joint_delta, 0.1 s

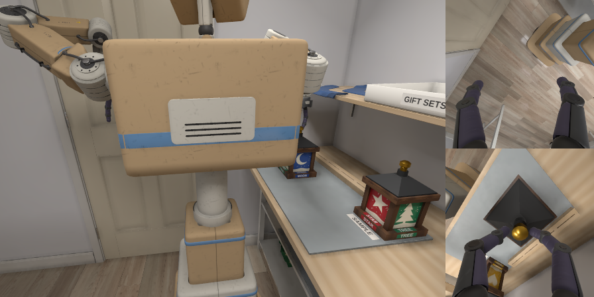R joints 111 -6 110 95 70 19 -128, 379 -461 245, 0 0 -100, 64 -77 0, 34, tips 0 -26 146, 0 25 147. L joints 138 56 -113 136 -84 30 -150, 274 332 338, -1 0 -100, -72 -70 1, 126, tips 0 75 146, 0 -74 147. Torso joints 597. Base. Camera -604 41 543, 93 -12 -36, -13 -99 -1

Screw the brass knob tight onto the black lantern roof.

R500500500500500500501497t500503500i500498500 B500500500
